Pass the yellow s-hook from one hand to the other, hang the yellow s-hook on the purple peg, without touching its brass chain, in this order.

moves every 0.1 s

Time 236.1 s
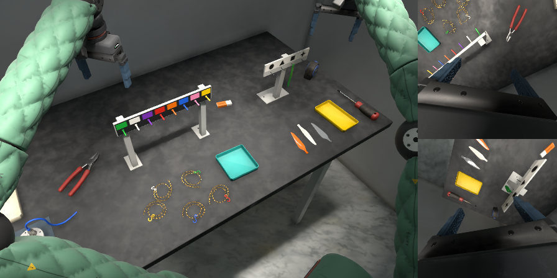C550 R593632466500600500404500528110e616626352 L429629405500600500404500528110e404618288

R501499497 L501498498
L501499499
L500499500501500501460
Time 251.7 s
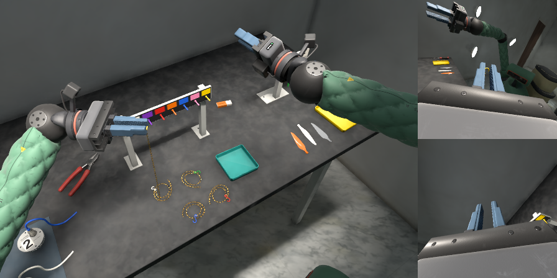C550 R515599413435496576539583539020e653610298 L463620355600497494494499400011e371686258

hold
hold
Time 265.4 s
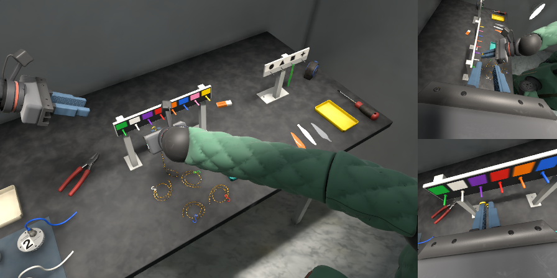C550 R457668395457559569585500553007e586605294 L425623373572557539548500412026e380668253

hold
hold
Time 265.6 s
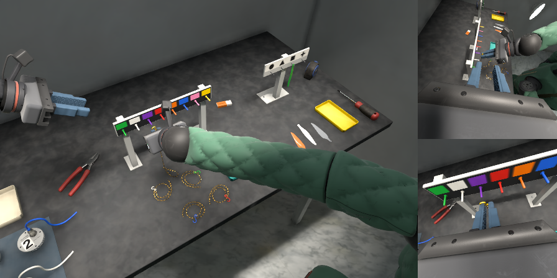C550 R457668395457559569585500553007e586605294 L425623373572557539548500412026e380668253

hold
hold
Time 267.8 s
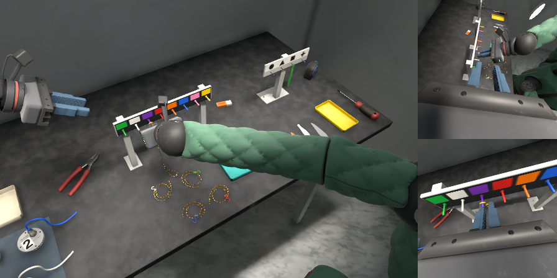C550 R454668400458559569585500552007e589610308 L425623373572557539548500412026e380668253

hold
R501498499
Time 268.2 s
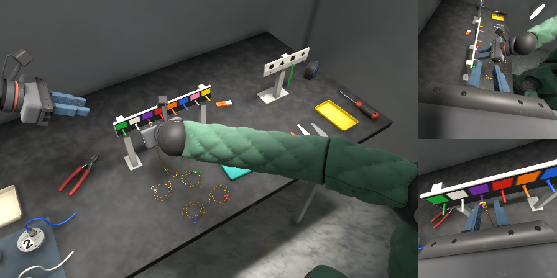C550 R454668400458559569585500552029e589610308 L425623373572557539548500412026e380668253

hold
hold
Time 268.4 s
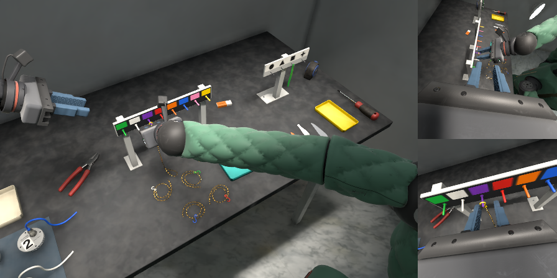C550 R454668400458559569585500552029e589610308 L425623373572558539548500412026e380668253

R502498497e499504507
R504498494e503504510
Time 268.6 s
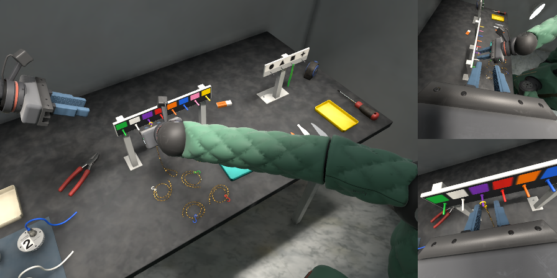C550 R454668399458559569585500552029e590610308 L425623373572557539548500412026e380668253

R508497488e511504511
R511494481e517503511
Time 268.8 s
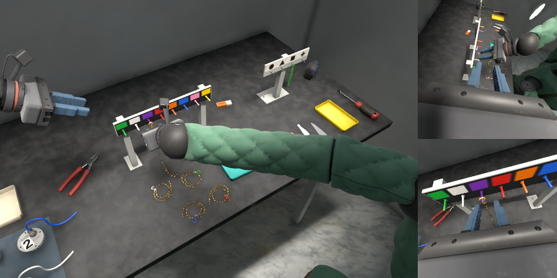C550 R456668397458559569585500552029e593610310 L425623373572557539548500412026e380668253

R515486474e526504514
R517477471e530505516
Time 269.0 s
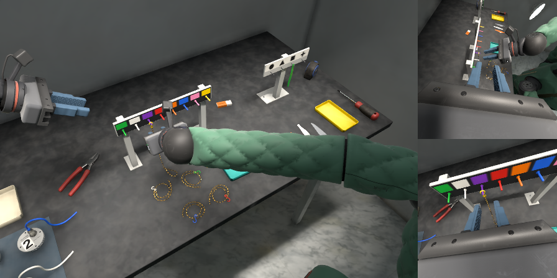C550 R459665391458559569585500552029e598610311 L425623373572557539548500412026e380668253

R517471473e526503509
R513470479e516499500
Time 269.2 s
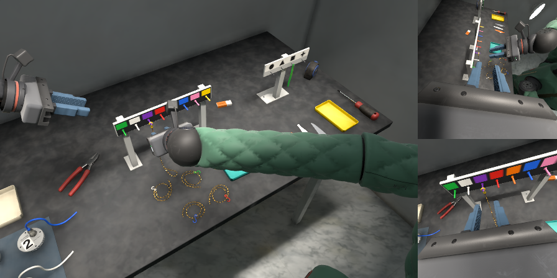C550 R463659386458559569585500552029e605611313 L425623373572558539548500412026e380668253

R507478486e505498497
R503487492
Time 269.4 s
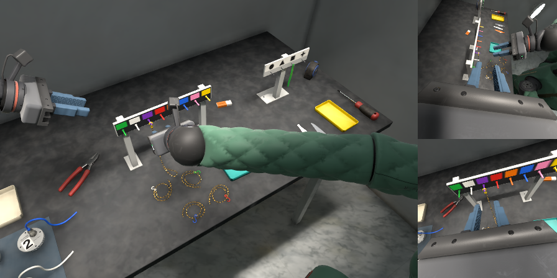C550 R464655384458559569585500552029e608610312 L425623373572557539548500412026e380668253

hold
hold
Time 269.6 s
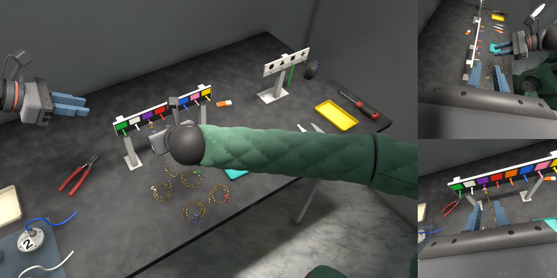C550 R464655384458559569585500552029e608610311 L425623373572557539548500412026e380668253

R501498499
hold
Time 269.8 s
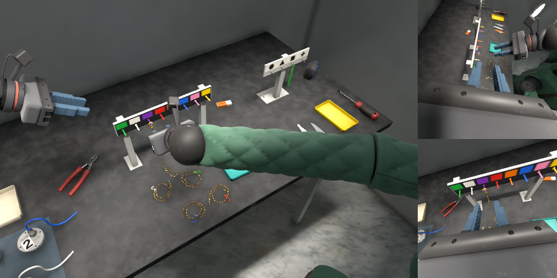C550 R464654384458559569585500552029e608610311 L425623373572558539548500412026e380668253

hold
hold
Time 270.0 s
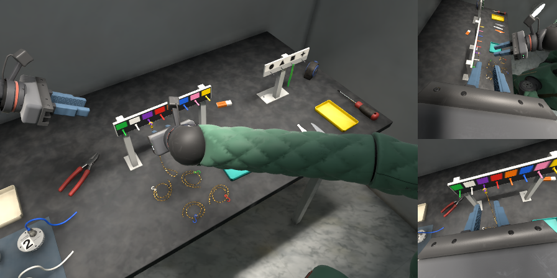C550 R464654384458559569585500552029e608610311 L425623373572557539548500412026e380668253

hold
hold
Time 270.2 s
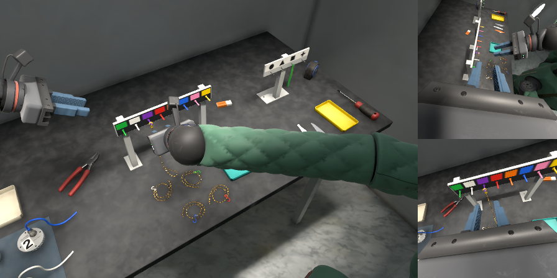C550 R464654384458559569585500552029e608610311 L425623373572557539548500412026e380668253

hold
hold
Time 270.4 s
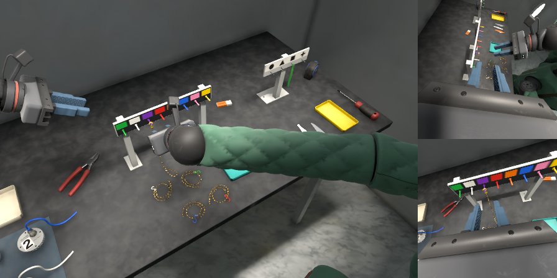C550 R464654384458559569585500552029e608610311 L425623373572557539548500412026e380668253

done
